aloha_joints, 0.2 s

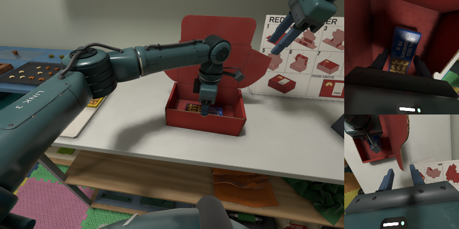R joints 102 29 -71 63 91 -96 -55, 606 -167 243, 26 26 -93, 96 0 27, 44. L joints 90 6 -89 64 90 -91 -32, 534 -5 31, -1 0 -100, -100 0 1, 68. Torso joints 240. Base. Head 12 43. Camera 110 17 393, 72 15 -68, 21 -98 0
[1.573, 0.097, -1.558, 1.114, 1.572, -1.588, -0.556, 0.62, 1.781, 0.499, -1.231, 1.102, 1.594, -1.673, -0.964, 0.40, 0.240, 0.000, 0.000, 0.000, 0.212, 0.750]

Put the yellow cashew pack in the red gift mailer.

[1.605, 0.100, -1.534, 1.116, 1.589, -1.626, -0.554, 0.62, 1.781, 0.501, -1.230, 1.106, 1.594, -1.673, -0.962, 0.40, 0.240, 0.000, 0.000, 0.000, 0.212, 0.750]
